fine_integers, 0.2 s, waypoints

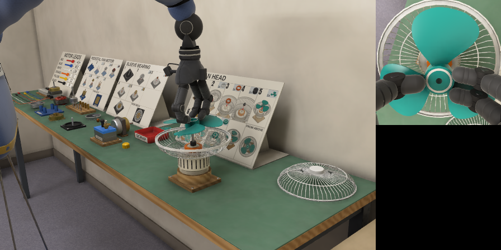R 666 -375 194, 0 0 -100, 81 59 0, 31, tips 0 -28 159, 15 26 160, -15 25 161. Base. Camera 279 -1352 490, 34 90 -28, 93 -37 -4
66632,-37486,19442,-14244,-27991,43,3127,0,-2802,15883,1517,2612,16028,-1517,2538,16061,0,0,0

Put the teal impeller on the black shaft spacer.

66740,-37500,18790,-14165,-27837,210,1684,0,-2024,15548,1517,2011,15805,-1517,1846,15799,6,4,2
